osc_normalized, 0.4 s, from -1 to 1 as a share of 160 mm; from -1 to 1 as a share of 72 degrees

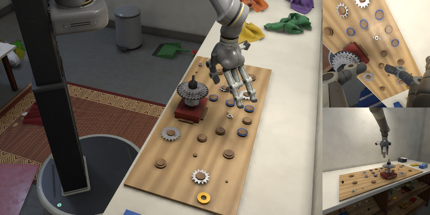R 511 -360 189, 0 0 -100, 27 -96 0, 43, tips 0 -36 160, 30 124 157, 0 31 160, -30 124 157. Base. Camera 22 -1268 924, 21 74 -64, 96 -28 -1

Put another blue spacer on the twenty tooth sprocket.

[0.159, -0.209, -0.164, 0.000, 0.000, 0.000, 0.45, 0.000, 0.004, -0.028, 0.000, 0.008, -0.002, 0.000, 0.014, 0.000, 0.000, 0.007, -0.001, 0.000, 0.000, 0.000]
